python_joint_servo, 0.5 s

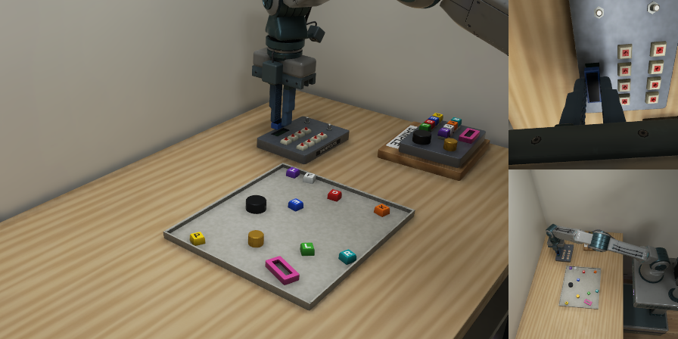R joints -7 62 -38 63 37 67 61, 711 -122 871, 0 1 -100, -100 2 0, 15. Torso joints 502. Base. Camera 81 780 1318, 54 -71 -45, -79 -62 2
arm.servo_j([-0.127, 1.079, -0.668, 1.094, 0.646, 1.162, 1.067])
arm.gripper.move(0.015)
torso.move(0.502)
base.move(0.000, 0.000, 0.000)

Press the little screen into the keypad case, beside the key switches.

arm.servo_j([-0.126, 1.092, -0.663, 1.097, 0.652, 1.146, 1.072])
arm.gripper.move(0.000)
